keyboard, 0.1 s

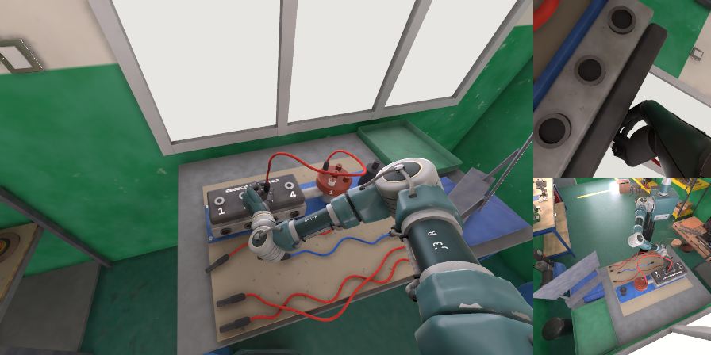R -4 537 436, 45 20 87, -89 0 46, 18, tips 14 29 124, 23 62 126, 5 63 126, -10 42 56, -22 42 51. Base. Camera 681, 0 74 67, 100 0 0

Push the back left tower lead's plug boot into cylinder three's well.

> z23 thumb 1 -4 0 index 1 7 -1 middle 1 6 -1 ring 0 -1 1
